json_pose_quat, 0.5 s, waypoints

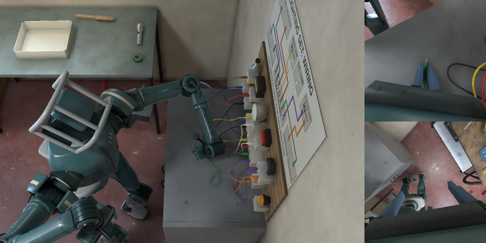R 322 -252 1339, 0 0 -100, 0 -100 0, 110. L 358 341 916, -53 21 -83, 37 93 0, 11. Base. Camera 671 -365 2421, -26 46 -85, 88 47 -1
{"right": {"position": [0.322, -0.252, 1.339], "rotation": [0.000, -1.000, 0.000, 0.000], "gripper": 0.110}, "left": {"position": [0.358, 0.341, 0.916], "rotation": [0.290, -0.180, -0.938, -0.054], "gripper": 0.011}, "base": [0.000, 0.000, 0.000]}

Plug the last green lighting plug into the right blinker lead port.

{"right": {"position": [0.322, -0.252, 1.340]}, "left": {"position": [0.358, 0.317, 1.002], "rotation": [0.287, 0.065, -0.956, 0.024], "gripper": 0.000}}
